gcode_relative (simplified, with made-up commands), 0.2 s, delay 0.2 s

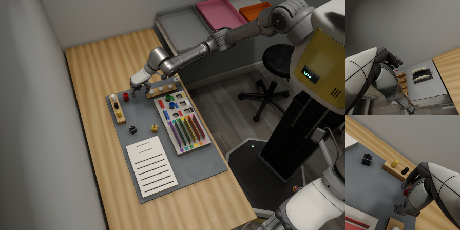R 539 -588 94, 1 -1 -100, 96 -29 1, 29, tips 13 20 134, 16 82 136, 7 47 80, -11 43 71. L 648 222 557, 0 0 -100, -100 0 0, 104, tips 9 10 133, 25 -112 135, 7 -113 135, -11 -113 131. Base. Camera 920 198 1156, -34 -46 -82, -81 59 0

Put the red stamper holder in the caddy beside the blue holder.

T1 G91 G1 X15.1 Y-19.7 Z0.4 A-0.1 B-0.5 C4.0 S29.0
T2 G91 G1 X0.1 Y-0.6 Z0.1
